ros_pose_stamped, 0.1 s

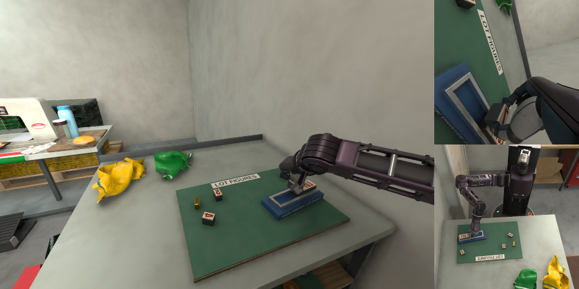R 515 -323 93, 14 -48 -87, 96 29 0, 17, tips 13 19 104, 13 58 105, 6 38 53, -8 35 47, -18 35 43. Base. Camera 142 -19 404, 90 -16 -40, -18 -98 0
pose: {position: {x: 0.5154, y: -0.3232, z: 0.0934}, orientation: {x: 0.576, y: 0.776, z: -0.154, w: 0.207}}
gripper: {position: 0.0167}
thumb: {thumb_x: 0.0131, thumb_y: 0.0186, thumb_z: 0.1043}
index: {index_x: 0.0131, index_y: 0.0579, index_z: 0.1050}
middle: {middle_x: 0.0057, middle_y: 0.0379, middle_z: 0.0525}
ring: {ring_x: -0.0080, ring_y: 0.0351, ring_z: 0.0471}
little: {little_x: -0.0183, little_y: 0.0352, little_z: 0.0428}
base: {forward: 0.0000, left: 0.0000, turn_left: 0.000}

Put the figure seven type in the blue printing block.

pose: {position: {x: 0.5161, y: -0.3231, z: 0.0778}, orientation: {x: 0.572, y: 0.779, z: -0.153, w: 0.207}}
gripper: {position: 0.0013}
thumb: {thumb_x: 0.0145, thumb_y: 0.0335, thumb_z: 0.1010}
index: {index_x: 0.0145, index_y: 0.0447, index_z: 0.1014}
middle: {middle_x: 0.0058, middle_y: 0.0374, middle_z: 0.0532}
ring: {ring_x: -0.0081, ring_y: 0.0344, ring_z: 0.0477}
little: {little_x: -0.0179, little_y: 0.0347, little_z: 0.0432}
base: {forward: -0.0002, left: -0.0002, turn_left: 0.000}
